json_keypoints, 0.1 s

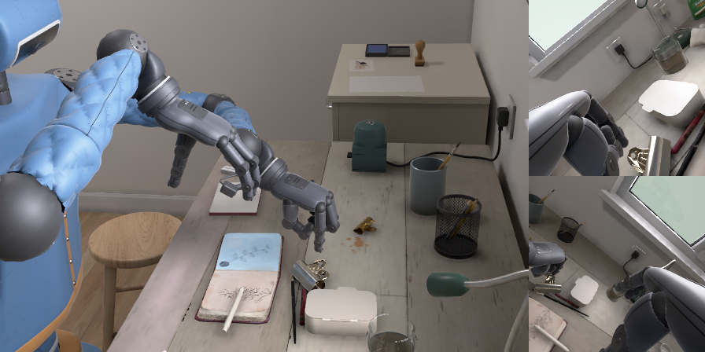R 514 -101 278, 0 0 -100, 100 0 0, 96, tips 17 -13 122, 29 106 124, 6 107 125, -18 107 121. L 649 73 73, 25 -6 -97, -93 24 -26, 0, tips 23 -44 81, 23 -47 124, 6 -43 75, -13 -41 67. Camera 770 -960 708, -18 88 -43, 98 18 -5
{"right": {"points": [514.3, -100.5, 397.9, 456.0, -100.6, 278.1, 572.0, -100.6, 277.8], "thumb": [16.8, -12.7, 121.9], "index": [29.1, 105.9, 123.5], "middle": [5.6, 107.0, 124.6], "ring": [-18.0, 106.8, 121.1]}, "left": {"points": [618.6, 80.7, 189.3, 639.6, 75.6, 70.8, 658.3, 70.7, 76.0], "thumb": [23.4, -43.8, 80.5], "index": [23.5, -46.8, 123.6], "middle": [5.6, -43.5, 75.4], "ring": [-13.1, -40.6, 67.0]}}

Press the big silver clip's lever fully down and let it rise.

{"right": {"points": [514.4, -100.3, 397.8, 456.2, -100.4, 277.9, 572.2, -100.5, 277.7]}, "left": {"points": [618.8, 81.7, 188.8, 639.7, 76.6, 70.3, 658.4, 71.7, 75.5], "thumb": [23.4, -43.7, 80.0], "index": [23.2, -46.8, 123.5], "middle": [5.6, -43.6, 75.6], "ring": [-13.3, -40.4, 67.6]}}
